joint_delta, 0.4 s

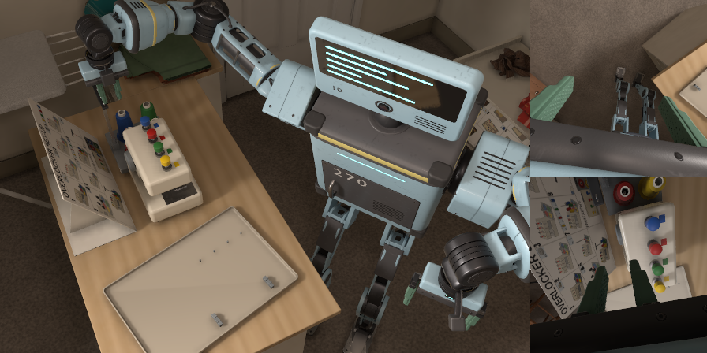R joints 69 115 -43 83 104 -101 99, 222 -714 383, 1 -1 -100, -83 55 -1, 29. L joints -6 136 42 115 -49 79 -128, 389 255 406, 1 -1 -100, 7 -100 1, 110. Torso joints 468. Base. Camera 961 176 1430, -54 -30 -79, -50 87 1

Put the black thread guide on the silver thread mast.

R497499500501505502503500 L498500499500499499500500
